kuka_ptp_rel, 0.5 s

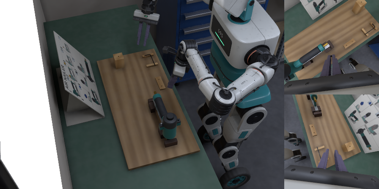R joints 93 80 -87 119 -83 68 -24, 447 -285 154, 30 33 -89, 87 -48 11, 24. L joints 99 32 -86 121 87 -86 -117, 402 60 172, 23 -12 -96, -45 -89 0, 7. Torso joints 393. Base. Camera 817 1168 1487, -16 -63 -76, -96 27 -3

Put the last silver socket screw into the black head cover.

R: PTP_REL {A1 1.86, A2 -8.37, A3 -6.88, A4 1.29, A5 -4.39, A6 7.80, A7 -3.66}
L: PTP_REL {A1 4.88, A2 18.80, A3 3.42, A4 3.44, A5 6.62, A6 -6.37, A7 -1.29}
L: GRIP(0.0)
